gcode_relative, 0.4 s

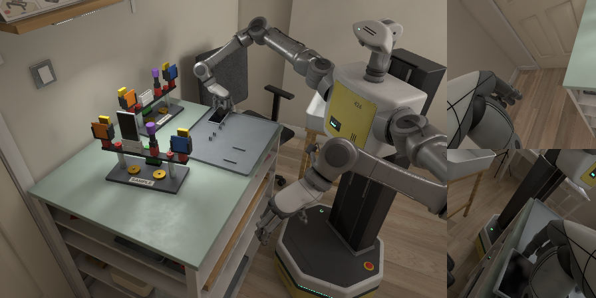R 389 -570 24, -1 2 -100, -64 77 2, 46, tips 12 8 134, 16 93 135, 7 47 80, -11 44 71. L 604 338 233, 0 0 -100, -100 0 0, 104, tips 9 10 133, 25 -112 135, 6 -113 135, -11 -113 131. Base. Camera 936 763 872, -30 -73 -61, -93 38 0

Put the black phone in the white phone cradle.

T1 G91 G1 X7.2 Y6.2 Z31.8 A-3.5 B3.5 C-0.1 S29.8
T1 M100 (thumb) 0.0 3.0 0.0
T1 M100 (index) 0.9 -3.6 0.3
T1 M100 (middle) 0.0 0.0 -6.0
T1 M100 (ring) 0.0 -0.1 -5.1
T2 G91 G1 X0.0 Y-0.5 Z0.1
